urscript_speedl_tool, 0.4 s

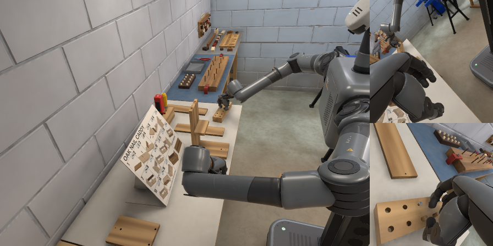R 178 835 1349, 0 100 0, -32 0 95, 7, tips 17 30 108, 25 63 109, 6 44 75, -13 40 67. L 55 660 582, 0 100 1, -48 0 -88, 42, tips 17 -18 123, 26 -76 124, 6 -76 124, -15 -76 121. Base. Camera 892, -5 57 82, 100 8 0

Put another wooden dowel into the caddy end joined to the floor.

speedl(in_tool([0.001, -0.006, 0.036, 0.00, 0.00, 0.00]), a=5) # right
rq_move(237) # right
set_thumb([0.000, 0.000, 0.000]) # right
set_index([0.000, 0.000, 0.000]) # right
set_middle([0.000, 0.000, 0.000]) # right
set_ring([0.000, 0.000, 0.000]) # right
speedl(in_tool([0.000, 0.000, 0.000, 0.00, 0.00, 0.00]), a=5) # left
rq_move(143) # left
set_thumb([0.000, 0.000, 0.000]) # left
set_index([0.000, 0.000, 0.000]) # left
set_middle([0.000, 0.000, 0.000]) # left
set_ring([0.000, 0.000, 0.000]) # left
set_base([0.000, 0.000, 0.000])
